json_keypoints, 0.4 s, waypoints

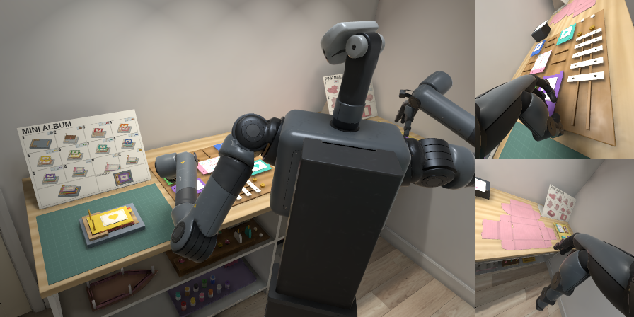R 538 -282 338, 0 0 -100, 100 0 0, 96, tips 17 -13 122, 29 106 123, 6 107 125, -18 107 121. L 257 470 44, -2 0 -100, -100 8 2, 12, tips 17 -26 108, 26 -66 109, 6 -44 75, -13 -40 67. Base. Camera -700 115 847, 84 15 -52, 21 -97 7
{"right": {"points": [538.1, -282.0, 458.2, 480.0, -281.8, 338.3, 596.0, -281.9, 338.2], "thumb": [16.8, -12.7, 121.9], "index": [29.1, 106.0, 123.5], "middle": [5.6, 107.0, 124.6], "ring": [-18.0, 106.8, 121.1]}, "left": {"points": [258.4, 470.6, 163.8, 240.6, 471.4, 44.1, 272.4, 469.0, 43.6], "thumb": [17.3, -26.4, 107.6], "index": [25.7, -65.9, 109.2], "middle": [5.6, -43.7, 74.9], "ring": [-13.1, -40.2, 66.6]}, "base": [0.0, 0.0, 0.000]}

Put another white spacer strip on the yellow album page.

{"left": {"points": [320.7, 400.3, 158.1, 306.2, 409.1, 38.2, 333.5, 392.6, 37.9], "thumb": [17.3, -27.0, 107.7], "index": [25.5, -66.1, 109.3], "middle": [5.6, -43.5, 74.6], "ring": [-13.5, -40.5, 66.4]}}
